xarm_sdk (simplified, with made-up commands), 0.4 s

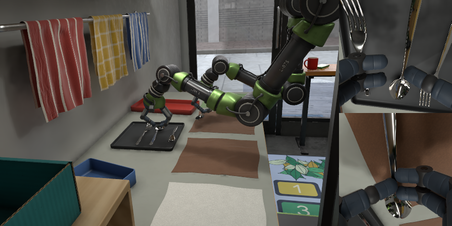R 469 -165 49, 4 13 -99, -98 20 -1, 0, tips 0 -6 129, 12 8 131, -12 7 130. L 636 36 58, -3 -11 -99, 100 3 -3, 18, tips 0 18 129, 12 -17 130, -12 -17 130. Base. Camera 301 1139 515, 23 -91 -33, -97 -23 -6
right.set_servo_cartesian([469.2, -164.9, 48.9, -179.5, 7.8, -101.6])
right.set_gripper_position(0)
right.move_thumb(0.0, -6.5, 129.2)
right.move_index(11.5, 7.9, 130.9)
right.move_middle(-11.5, 7.2, 130.4)
left.set_servo_cartesian([636.4, 35.7, 57.9, -178.2, 6.0, 92.1])
left.set_gripper_position(118)
left.move_thumb(0.0, 17.7, 129.2)
left.move_index(11.5, -16.9, 130.5)
left.move_middle(-11.5, -16.9, 130.5)
base.move(0.0, 0.0, 0.0)

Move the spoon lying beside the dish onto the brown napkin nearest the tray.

right.set_servo_cartesian([422.5, -164.3, 32.5, -180.2, 7.6, -90.7])
right.move_thumb(0.0, -3.9, 127.8)
right.move_index(11.5, 6.3, 129.5)
right.move_middle(-11.5, 4.8, 129.2)
left.set_servo_cartesian([654.1, 9.1, 47.3, -180.1, 9.0, 91.3])
left.move_thumb(0.0, 17.9, 129.3)
left.move_index(11.5, -16.8, 130.6)
left.move_middle(-11.5, -16.9, 130.6)
